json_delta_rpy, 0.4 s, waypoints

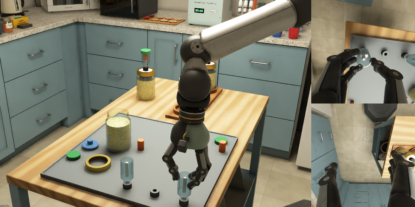R 491 -321 333, 0 0 -100, 0 100 0, 126, tips 0 -75 145, 23 74 147, 0 74 147, -23 74 147. L 488 745 86, 0 12 -99, 100 -3 0, 31, tips 0 26 145, 23 -17 147, 0 -23 147, -23 -7 147. Base. Camera 313 1489 615, 30 -87 -40, -94 -33 1

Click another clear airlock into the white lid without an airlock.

{"right": {"position": {"x": 0.0, "y": 0.1, "z": 0.0}, "rotation": {"roll": 0.1, "pitch": 0.0, "yaw": 0.0}}, "left": {"position": {"x": 0.1, "y": 0.0, "z": -0.1}, "grip": 0.09, "thumb": {"thumb_x": 0.0, "thumb_y": -17.8, "thumb_z": -5.5}, "index": {"index_x": 0.0, "index_y": 12.9, "index_z": -4.4}, "middle": {"middle_x": 0.0, "middle_y": 10.0, "middle_z": -3.4}, "ring": {"ring_x": 0.0, "ring_y": 6.4, "ring_z": -4.0}}}
